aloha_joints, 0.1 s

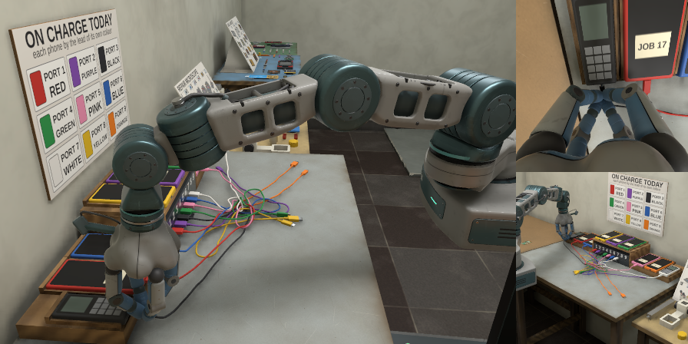R joints -53 27 72 38 5 66 160, 669 366 51, 8 0 -100, -75 -66 -6, 0, tips 0 -9 156, 14 0 157, 0 8 159, -9 0 159. Torso joints 598. Base. Camera 433 862 530, 11 -90 -42, -99 -12 0
[-0.929, 0.472, 1.259, 0.662, 0.088, 1.145, 2.792, 0.00, 0.000, -0.009, 0.156, 0.014, 0.000, 0.157, 0.000, 0.008, 0.159, -0.009, 0.000, 0.159, 0.598, 0.000, 0.000, 0.000]

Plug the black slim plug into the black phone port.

[-0.877, 0.418, 1.281, 0.608, 0.087, 1.172, 2.794, 0.00, 0.000, 0.014, 0.141, -0.021, 0.000, 0.130, 0.000, -0.031, 0.127, 0.030, 0.000, 0.127, 0.598, 0.000, 0.000, 0.000]
